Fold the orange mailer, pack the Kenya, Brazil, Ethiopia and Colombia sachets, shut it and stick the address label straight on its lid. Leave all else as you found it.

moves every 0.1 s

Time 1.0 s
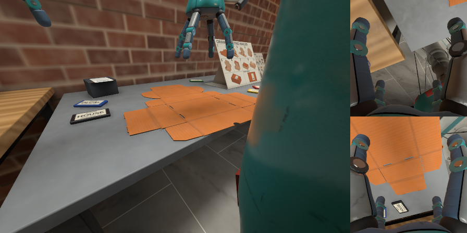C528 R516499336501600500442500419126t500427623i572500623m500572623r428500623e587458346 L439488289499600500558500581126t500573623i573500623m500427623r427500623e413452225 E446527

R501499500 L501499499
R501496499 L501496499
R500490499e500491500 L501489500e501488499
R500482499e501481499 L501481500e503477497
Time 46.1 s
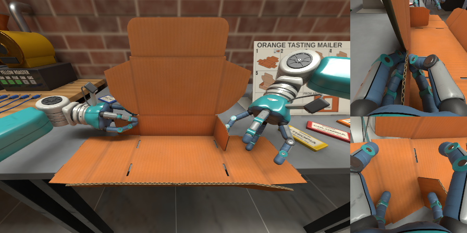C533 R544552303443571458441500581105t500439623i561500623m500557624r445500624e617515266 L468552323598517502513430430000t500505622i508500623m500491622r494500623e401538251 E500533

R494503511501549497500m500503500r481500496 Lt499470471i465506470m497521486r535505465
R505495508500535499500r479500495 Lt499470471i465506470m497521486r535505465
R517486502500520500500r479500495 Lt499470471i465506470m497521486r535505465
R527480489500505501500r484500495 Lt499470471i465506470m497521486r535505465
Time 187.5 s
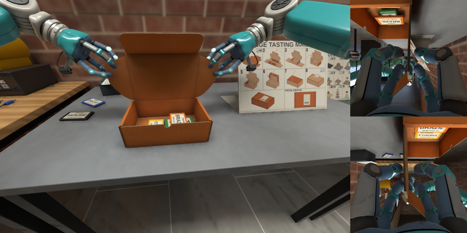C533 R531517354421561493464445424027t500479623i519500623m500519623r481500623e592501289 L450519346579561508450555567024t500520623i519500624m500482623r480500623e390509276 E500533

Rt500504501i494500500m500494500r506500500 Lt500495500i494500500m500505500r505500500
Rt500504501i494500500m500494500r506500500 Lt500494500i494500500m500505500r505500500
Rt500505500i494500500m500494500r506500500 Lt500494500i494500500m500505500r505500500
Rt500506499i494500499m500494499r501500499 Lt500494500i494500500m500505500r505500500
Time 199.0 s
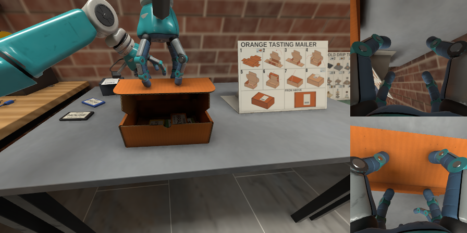C533 R492518321501599490418507557076t500455623i545500623m500545623r456500623e557472298 L481531368552574542416537540070t500542623i542500623m500458623r459500623e419512286 E500533

R501501498504500500500 L550517512506524498500
R502505496512502502500 L532531503504515499500
R501508495518503503500 L516538494503507500500
R500509496520502503500 L506531489
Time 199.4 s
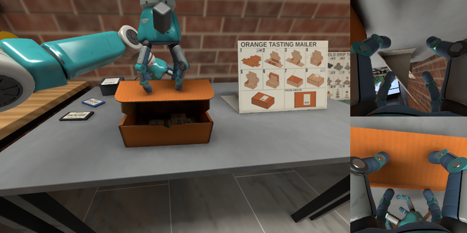C533 R492520320499600505420496559076t500455623i545500623m500545623r456500623e562473299 L497542370563571531430535562070t500542623i542500623m500458623r459500623e432509288 E500533

R500509499518501503500 L502518489
R500510502514500503500 L500507493500500500500
R500511505510500502500
R499512507506500501500 L500499499
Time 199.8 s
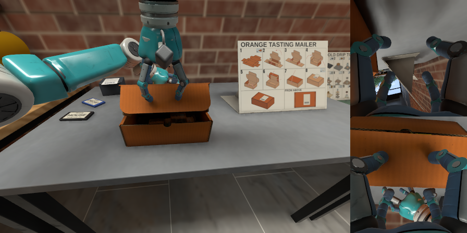C533 R492524321496597525420482558077t500454623i544500623m500545623r456500623e566475299 L497547368563571531430535562070t500542623i541500623m500458623r459500623e431513286 E500533

R499512507
R500512507t500502500
R500511506t500503500
R500512503502499501500t500504500
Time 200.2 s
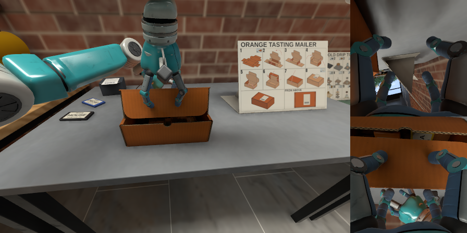C533 R492530323496596528421480557078t500453623i544500623m500545623r456500623e565478299 L497548368563571531430535563070t500542623i541500623m500458623r459500623e431512286 E500533

R500512500505499501500
R501511497508500501500t500505501 Li502500499
R501509495508500501500
R501507495506500502500
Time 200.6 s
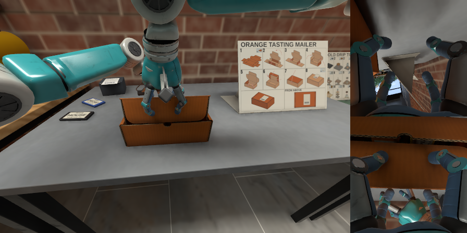C533 R492535322495593537421474555078t500454624i544500623m500545623r456500623e566480298 L497547368563571531430535563070t500542623i540500623m500458623r459500623e431512286 E500533

R501505494t500505500e503501500
R503504493497499500500 Li503500500
R504504492491499498500 L500499499
R504506492487500497500m500497500
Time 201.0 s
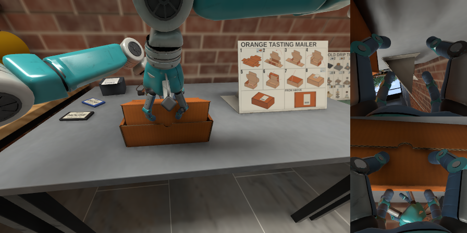C533 R493537319495594534421476556077t500457624i544500623m500547623r454500623e568481298 L497548368563571531430535562070t500542623i542500623m500458623r459500623e431512286 E500533

R502507493484500497500t500502499m500496500 Li500500501
R501507494483500498500t500498499
R500507496484500498500t500497500m500495500r502500500 Li499500500
R500508497487500498500t500497500 Li499500500
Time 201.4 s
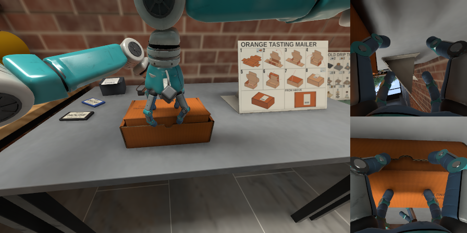C533 R494540317498599511420492560075t500457623i544500623m500545623r454500623e565483298 L497548368563571531430535562070t500542623i543500623m500458623r459500623e431512286 E500533

R500508497492500498500
R501506498496499499500r503500500
R501505499
R500504498499500500500m500498501
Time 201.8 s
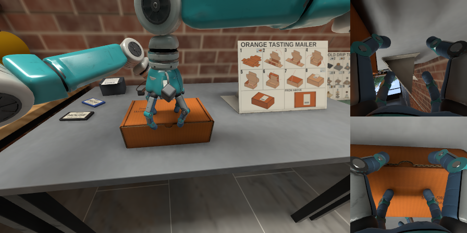C533 R494542317499600504420497560076t500456623i544500623m500544623r455500623e564485298 L497548368563571531430535562070t500542623i542500623m500458623r459500623e431513286 E500533

hold
hold
Rr503500500
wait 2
Rr504500500 L500498500
hold
Rm500499501r504500501 L500499500
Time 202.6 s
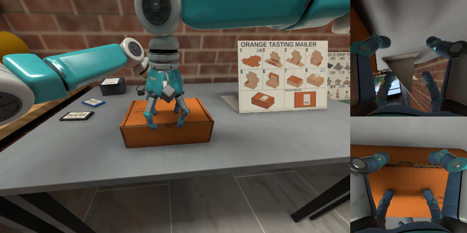C533 R494543317499600505420496560075t500456623i544500623m500544623r454500623e564485298 L497548368563571531430535562070t500542623i542500623m500458623r459500623e431512287 E500533

hold
R501501499t500503500i497500500m500496500r506500500 L500496500t500496500i497500500m500503500r503500500
R502484500500502500500t500512500i488500500m500488500r512500500 L495480502t500488500i488500500m500512500r512500500
R506466501501506501500t500512500i488500500 L489462505t500488500i488500500
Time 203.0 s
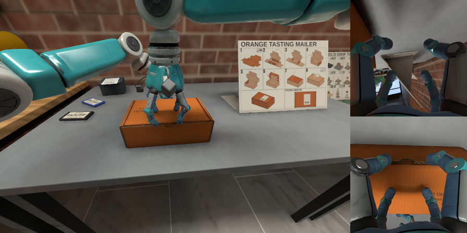C533 R495538317499600505421496562062t500462623i538500623m500538624r461500623e565484298 L496542369563571531430535562057t500535624i536500623m500464623r465500623e431511287 E500533

R516465506499517502500t500512500i488500500m500488500r512500500 L481455501t500487500i488500500m500512500r512500500
R526477511496528504500t500504499i494500499m500494499r506500499 L474457496498499499500t500494500i488500500m500512500r512500500
R531486515494533505500t500502500i498500500m500497500r502500500e530497499 L466465498491493494500t500494500i494500500m500505500r505500500
R532489515494533505500t500503500i496500499m500495499r504500499e530496498 L461473504483486488500t500495500i494500500m500505500r505500500
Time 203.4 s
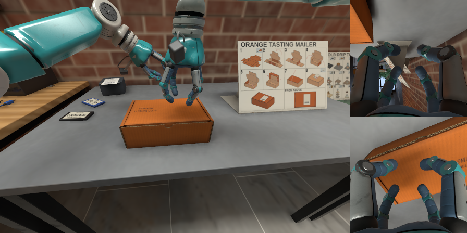C533 R506529322494600500454497588047t500470623i531500623m500530623r469500623e575480298 L483526369565570530428545553036t500525624i525500624m500475623r475500623e421507289 E500533

R531490514494533505500t500510497i487500496m500486495r513500496e530500496 L461485508477481484500t500496499i496500499m500503499r503500499
R532490514494534505500t500501500i498500500m500497500r503500500 L462494512474478481500t500492497i488500496m500511496r512500496
R532491514494533504500m500503501r499500501 L465499513474478481500t500499500i499500500m500502500r502500500
R532491514494534504500i505500502r495500502 L465500513474477481500r499500501
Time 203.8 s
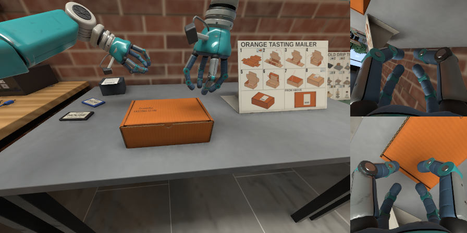C533 R520525328486599496503504600040t500472623i527500622m500526622r473500622e588480296 L467523374574561528436576505025t500519622i519500622m500481622r481500622e416505289 E500533

R532490514494534505500 L465500513475476481500
R532490514494533505500 L466500512476474482500
R532491514494533505500 L466500510477472483500t500501500
R530491513494532504500 L465499509478470483500
